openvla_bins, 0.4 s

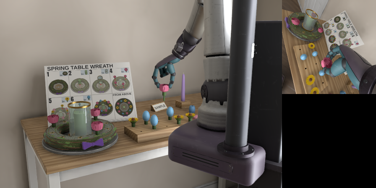R 98 -39 1318, 2 97 24, -93 -7 36, 33, tips 15 21 124, 24 69 125, 7 69 125, -10 42 57, -22 41 52. Base. Camera 1273, -1 -97 -23

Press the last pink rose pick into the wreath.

68 139 84 128 94 119 49 128 128 128 128 128 128 128 128 128 127 129 127 128 129 127 128 128 128
